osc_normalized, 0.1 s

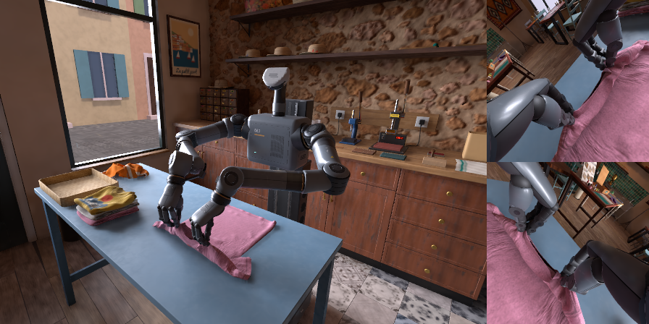R 658 -43 84, -9 2 -100, 94 34 -8, 0, tips 16 38 124, 24 51 125, 6 51 125, -13 47 121. L 654 98 82, -9 0 -100, -93 36 8, 0, tips 15 -39 125, 24 -50 125, 6 -50 126, -13 -48 121. Base. Camera 1138 623 562, -76 -58 -30, -61 79 2

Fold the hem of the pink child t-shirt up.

[0.066, -0.001, -0.025, 0.001, 0.041, 0.001, 1.00, 0.000, 0.000, 0.000, 0.000, 0.000, 0.000, 0.000, 0.000, 0.000, 0.000, 0.000, 0.000, 0.069, -0.004, -0.025, -0.001, 0.048, -0.001, 1.00, 0.000, 0.000, 0.000, 0.000, 0.000, 0.000, 0.000, 0.000, 0.000, 0.000, 0.000, 0.000, 0.000, 0.000, 0.000]
